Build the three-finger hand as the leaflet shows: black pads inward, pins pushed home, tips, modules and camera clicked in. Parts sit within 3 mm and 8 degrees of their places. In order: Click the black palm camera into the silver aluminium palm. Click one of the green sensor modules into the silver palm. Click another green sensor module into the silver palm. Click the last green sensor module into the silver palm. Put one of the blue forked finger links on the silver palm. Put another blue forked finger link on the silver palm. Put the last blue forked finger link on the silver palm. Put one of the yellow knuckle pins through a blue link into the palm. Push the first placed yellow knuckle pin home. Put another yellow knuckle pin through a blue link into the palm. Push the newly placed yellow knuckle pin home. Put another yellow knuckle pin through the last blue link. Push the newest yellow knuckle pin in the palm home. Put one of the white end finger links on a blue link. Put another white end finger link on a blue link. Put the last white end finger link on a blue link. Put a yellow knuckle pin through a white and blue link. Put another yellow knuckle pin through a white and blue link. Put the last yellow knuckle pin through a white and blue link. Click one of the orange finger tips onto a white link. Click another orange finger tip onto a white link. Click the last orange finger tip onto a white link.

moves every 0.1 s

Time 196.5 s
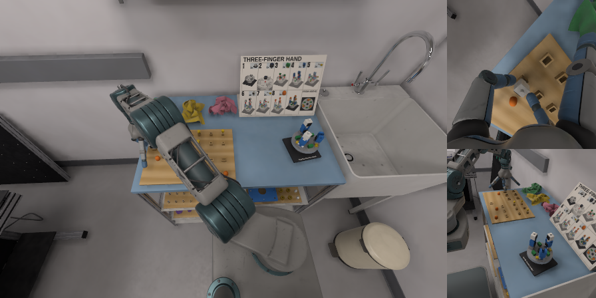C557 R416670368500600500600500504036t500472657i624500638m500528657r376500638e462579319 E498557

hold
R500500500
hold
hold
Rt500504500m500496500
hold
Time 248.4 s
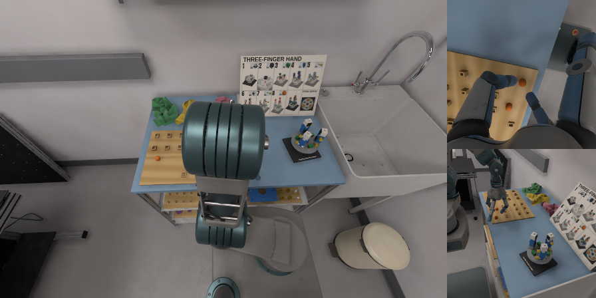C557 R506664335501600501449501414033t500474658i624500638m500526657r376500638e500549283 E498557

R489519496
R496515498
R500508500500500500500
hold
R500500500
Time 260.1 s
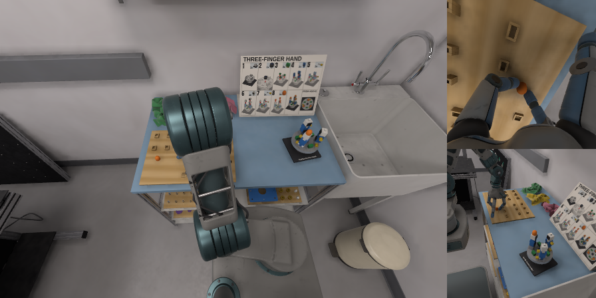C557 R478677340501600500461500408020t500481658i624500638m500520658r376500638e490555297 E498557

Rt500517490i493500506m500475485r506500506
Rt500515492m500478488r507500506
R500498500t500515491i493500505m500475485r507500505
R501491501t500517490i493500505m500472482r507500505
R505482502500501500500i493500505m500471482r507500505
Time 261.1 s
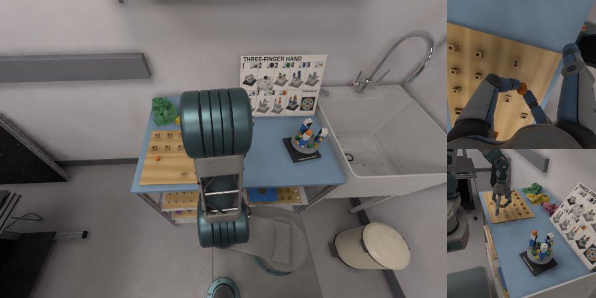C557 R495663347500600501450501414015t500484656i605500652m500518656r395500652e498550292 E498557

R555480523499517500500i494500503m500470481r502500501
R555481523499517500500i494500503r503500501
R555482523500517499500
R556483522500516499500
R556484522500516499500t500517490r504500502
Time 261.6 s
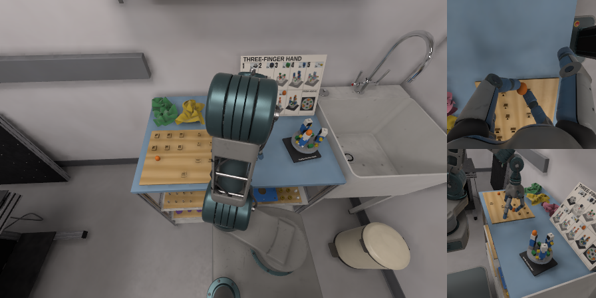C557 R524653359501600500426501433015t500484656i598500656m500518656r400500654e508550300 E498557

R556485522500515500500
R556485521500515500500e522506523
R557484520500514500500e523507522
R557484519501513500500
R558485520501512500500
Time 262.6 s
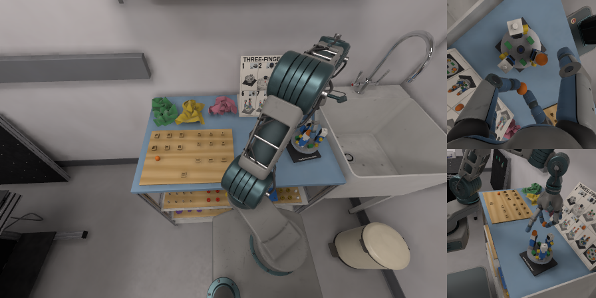C557 R582636379501600500403500474015t500484656i598500656m500517656r403500656e538556324 E498557

R533492508501504500500
R523496504
R512504502
R504510501
R500509500
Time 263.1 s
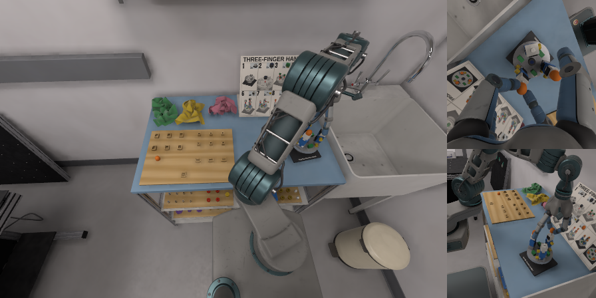C557 R593636381500600500403500477015t500484656i598500656m500517656r403500656e546559328 E498557

hold
hold
hold
R500500500500501500500
R501500499499502500500
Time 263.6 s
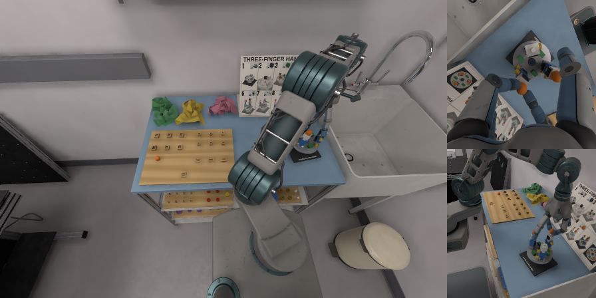C557 R593637381501600500402501478015t500484656i598500656m500517656r403500656e546559328 E498557

hold
R500502499
R500504500
R500505500
R500505500
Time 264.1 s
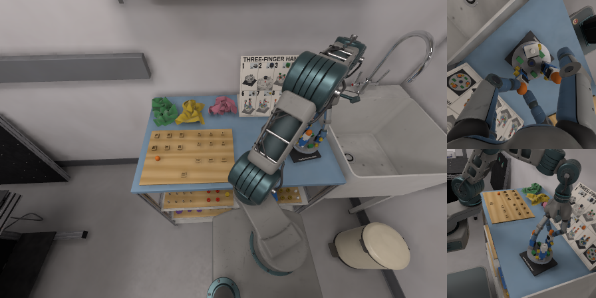C557 R593639381501600499402500479015t500484656i598500656m500517656r403500656e546559328 E498557

R500506500
R500507500
R500508500t500517491m500470480
R500507500499500501500
Rm500469479
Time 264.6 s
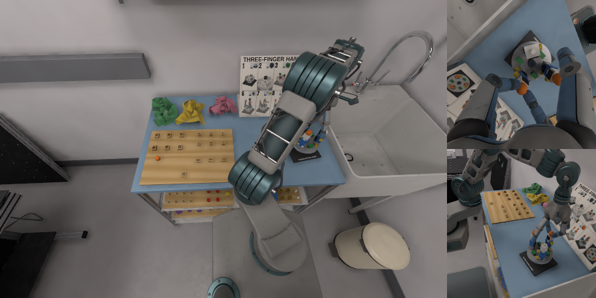C557 R593641381500600499402500479015t500484656i598500656m500517656r403500656e547559329 E498557

hold
R500504500500500500500
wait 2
R500502500t500514493m500476486
R500500500500500500500t500505498m500491496
R500500500t500499500m500501500
Rt500497500m500503500
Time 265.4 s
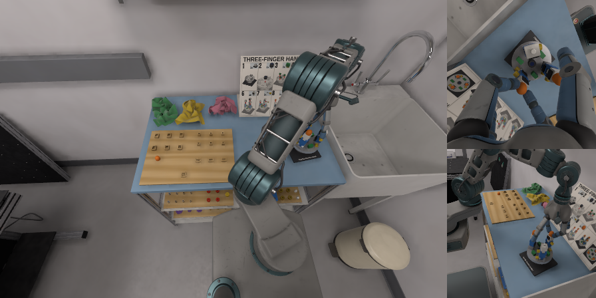C557 R593640381500600499402500479017t500483656i598500656m500518656r403500656e547559328 E498557

Rt500495500m500505500
R500499500
R500489500
R499479500t500497500i513500493m500502500r487500493e496500498
R493477500t500497501i515500491m500502501r485500491e492498496
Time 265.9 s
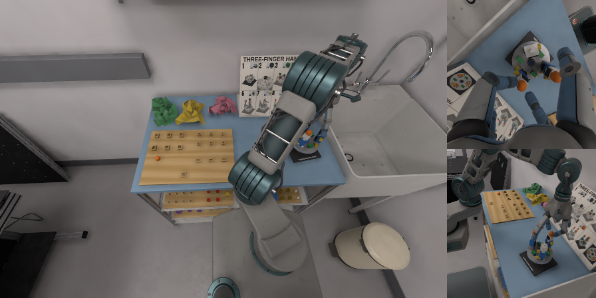C557 R593636381500600499402500479027t500477656i599500655m500523656r401500655e546559328 E498557

R482482500500499500500i518500488m500502501r485500491
R466489500500497500500t500498501i514500490m500502501r486500490
R452496499499494500500i511500492r488500491
R442502498499490500500i508500493r490500492
R439507498499486500500i505500496m500501500r493500494
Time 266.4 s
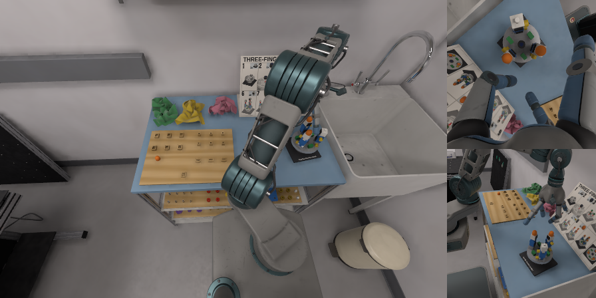C557 R574632380501600499404500471032t500474657i621500641m500525657r380500641e533555322 E498557

R439509497499484500500i503500497
R438510496498483500500
R438511495498483501500
R439512495497484501500
R440512494497484501500e473502490
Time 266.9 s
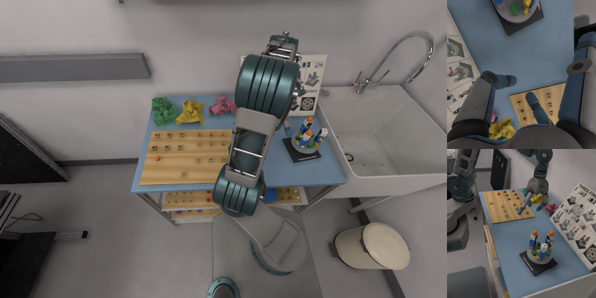C557 R541637378501600496417499444032t500474657i624500638m500526657r376500638e518552315 E498557

R439513493498484501500e474502491
R439513492499483501500
R440514492499483501500
R440514492499483501500
R440514491500482501500
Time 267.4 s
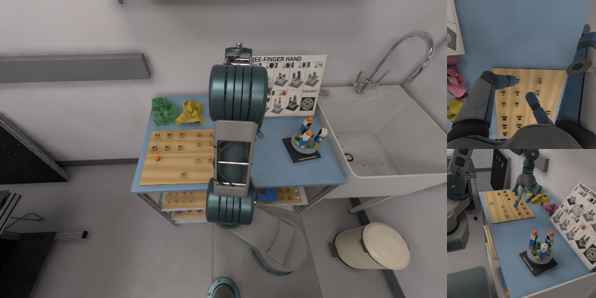C557 R509645374502600494438496422032t500474658i624500638m500526657r376500638e505553311 E498557

R440515490500481502500
R441515489501481502500
R441515489501481502500
R441515488502480502500e476507494
R441515488502480502500
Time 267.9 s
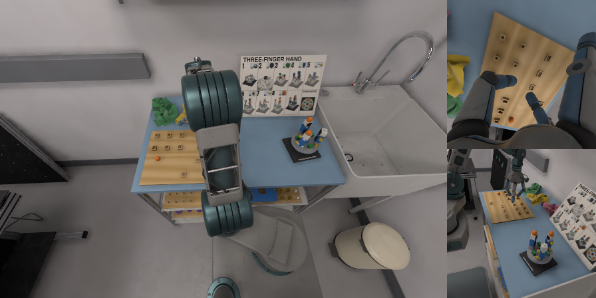C557 R478653368501600496469496405033t500474658i624500638m500526657r376500638e493556308 E498557

R441515486502480501500
R441515486502480501500
R442516485502480501500
R442516485502481502500
R443516484502483502500
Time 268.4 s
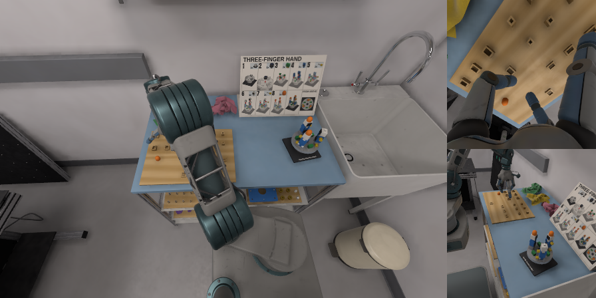C557 R447661361501600499505499400033t500474658i624500638m500526657r376500638e479561308 E498557

R447515485501487501500e472516497
R453514485500492501500e474517497
R463512487500496501500
R474511491501498501500
R485510495
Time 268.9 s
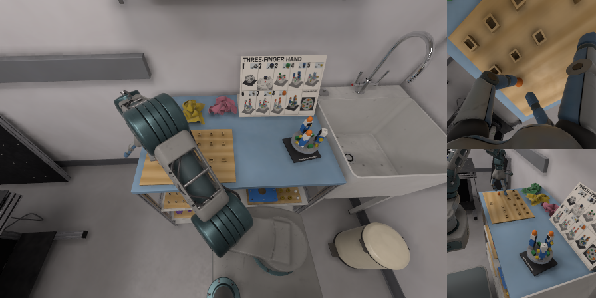C557 R425668354500600500519500402033t500474658i624500638m500526657r376500638e467568307 E498557

R494510498
R499507500
hold
R500500500500500500500
hold
hold
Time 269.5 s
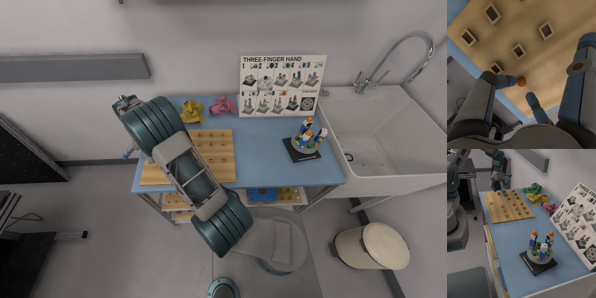C557 R423671353500600500520500402033t500474658i624500638m500526657r376500638e465570307 E498557

R501506501
R501513501500499500500
R501515501
R501513500
R500507500
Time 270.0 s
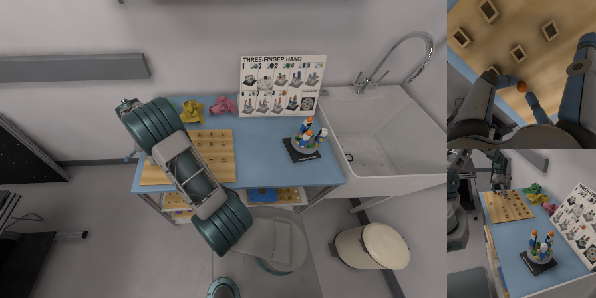C557 R423677354500600500520500402033t500474658i624500638m500526657r376500638e464572309 E498557

hold
R500500500
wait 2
Rt500505500m500495500
hold
Rt500505500
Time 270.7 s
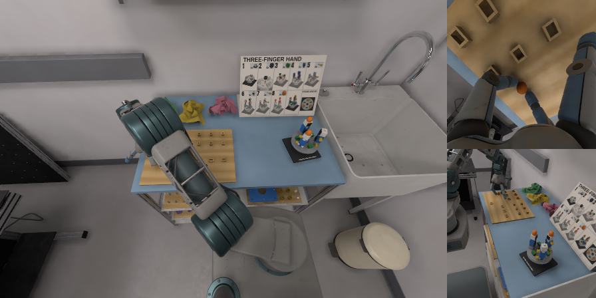C557 R423677353500600500520500402026t500478658i624500638m500523657r376500638e464572309 E498557

Rt500505500m500495500
Rt500503498m500495498
Rt500512494i497500502m500483491r504500504
Rt500504498i499500500m500494497r500500501
Rt500510496i497500503m500485493r505500504
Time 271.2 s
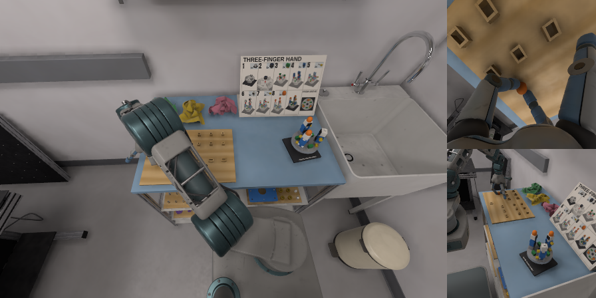C557 R423677353500600500520500402016t500483656i622500639m500518656r378500640e464572309 E498557

Rt500518491i494500505m500474485r505500504
Rt500523486m500466477r507500506
Rt500521487i493500505m500468478r507500505
Rt500519489i493500505m500470481r507500505
R501496500t500518490i493500505m500471482r507500505
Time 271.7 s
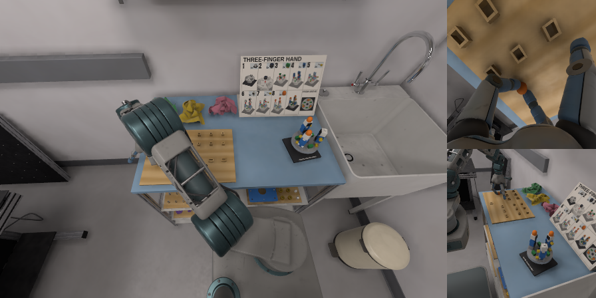C557 R423677354500600500520500402014t500484656i615500645m500517656r386500647e464572309 E498557

R502488500t500517490i493500505m500472482r507500505
R510483502500501500500t500517491i493500505r507500505
R522481505500502500500t500516491i493500504m500473483r507500504
R537480509500505500500i493500504r504500502
R549478511499508500500i493500504
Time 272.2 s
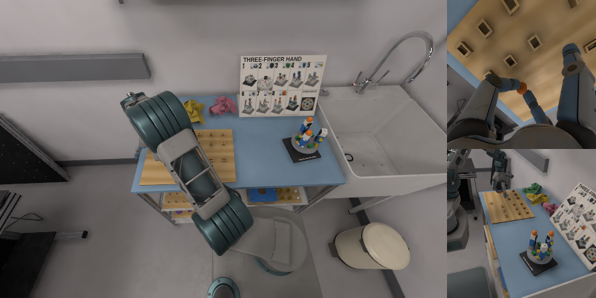C557 R432669355500600500517500401014t500484656i605500652m500517656r396500653e471566308 E498557

R556478511499513499500i493500504r503500502e530482494
R560479511499518499500m500474484r504500502e530484492
R560480509499520499500
R562481510498522499500
R562482510498523499500
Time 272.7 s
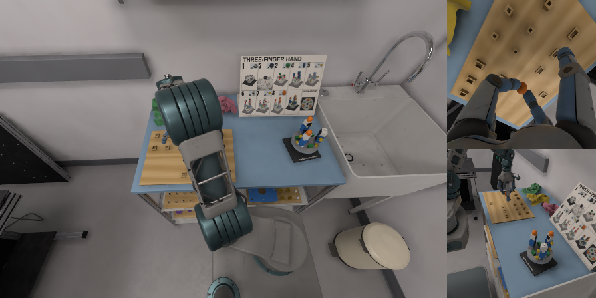C557 R463658361500600499486499401014t500484656i598500656m500517656r400500655e487556304 E498557

R562483509498523499500t500515492r502500501
R562483507498522499500
R562484507498522499500
R562485507498522499500
R562486506498522499500
